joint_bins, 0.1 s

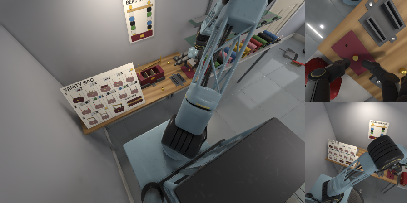R joints 57 38 13 104 -8 40 -86, 513 -476 69, 3 3 -100, 70 71 4, 27, tips 0 -27 176, 30 124 157, 0 24 178, -30 125 157. Torso joints 464. Camera -2 169 800, 44 -25 -86, -49 -87 0

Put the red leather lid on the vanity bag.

128 128 128 128 128 128 128 47 128 128 128 128 128 128 128 128 128 128 128 128 128
